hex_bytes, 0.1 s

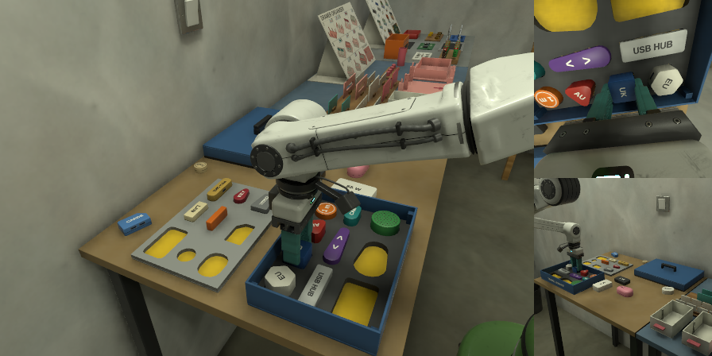R 33 445 489, -1 100 0, -46 0 -89, 40. Base. Camera 488, -2 52 85, 100 5 0

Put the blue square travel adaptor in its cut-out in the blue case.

80280480F800800800AD9800800800
